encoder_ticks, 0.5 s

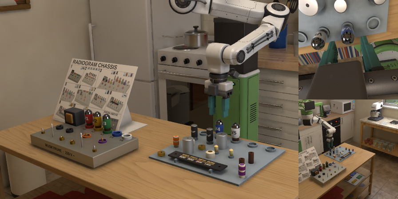R joints -125 79 117 126 -65 -75 -6, 458 248 111, 0 -1 -100, -1 -100 1, 46. Torso joints 516. Base. Camera 1753 1078 608, -71 -65 -27, -66 75 -5
625,2951,3382,3478,1308,1195,1982,46,516,0,0,2048

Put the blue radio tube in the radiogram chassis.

623,2931,3406,3454,1334,1210,1988,46,516,0,0,2048
